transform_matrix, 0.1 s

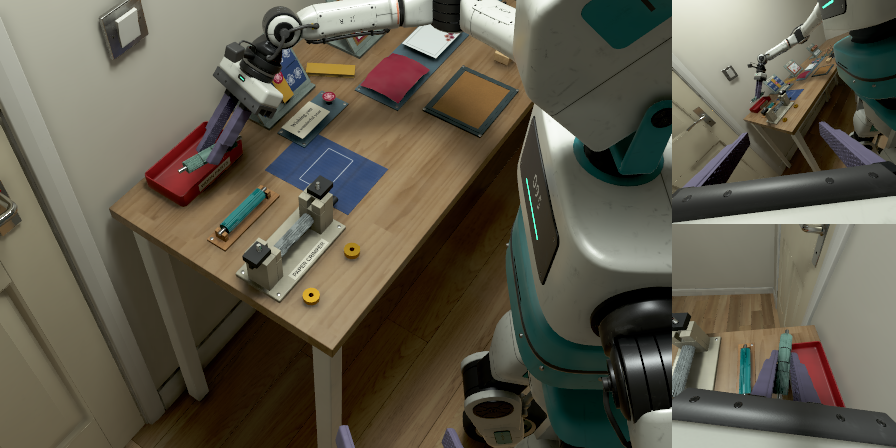R 629 -336 932, 52 44 -73, 64 -77 -1, 23. L 317 251 1059, 23 -90 -37, -95 -12 -30, 128. Base. Camera 384 616 1956, 1 -61 -79, -100 -2 0
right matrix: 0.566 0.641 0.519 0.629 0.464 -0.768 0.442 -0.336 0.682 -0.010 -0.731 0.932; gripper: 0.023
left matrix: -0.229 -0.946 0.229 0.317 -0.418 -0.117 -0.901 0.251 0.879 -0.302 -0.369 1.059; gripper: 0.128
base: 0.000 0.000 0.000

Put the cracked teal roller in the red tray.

right matrix: 0.591 0.586 0.555 0.665 0.423 -0.810 0.405 -0.369 0.687 -0.004 -0.727 0.920; gripper: 0.001
left matrix: -0.229 -0.946 0.229 0.316 -0.418 -0.117 -0.901 0.251 0.879 -0.302 -0.368 1.059
